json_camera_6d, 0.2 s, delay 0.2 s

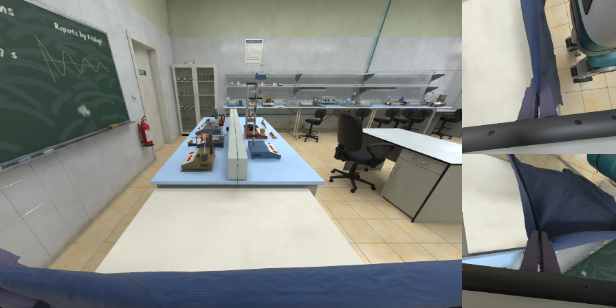R 332 152 164, -51 51 70, -86 -29 -41, 5. L -222 149 168, 42 76 50, 0 55 -84, 4. Base. Head 0 24. Camera 1397, 0 -91 -41
{"right": {"position": [0.332, 0.152, 0.164], "rotation": [0.006, 0.811, -0.585, -0.863, -0.291, -0.414], "gripper": 0.005}, "left": {"position": [-0.222, 0.149, 0.168], "rotation": [0.907, -0.349, -0.235, -0.004, 0.550, -0.835], "gripper": 0.004}, "base": [0.000, 0.000, 0.000], "head": [0.000, 0.420]}

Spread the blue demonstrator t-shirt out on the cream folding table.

{"right": {"position": [0.332, 0.173, 0.221], "rotation": [0.001, 0.795, -0.607, -0.886, -0.281, -0.370], "gripper": 0.003}, "left": {"position": [-0.222, 0.169, 0.226], "rotation": [0.907, -0.341, -0.246, -0.007, 0.572, -0.820], "gripper": 0.000}, "base": [0.000, 0.000, 0.000], "head": [0.000, 0.419]}
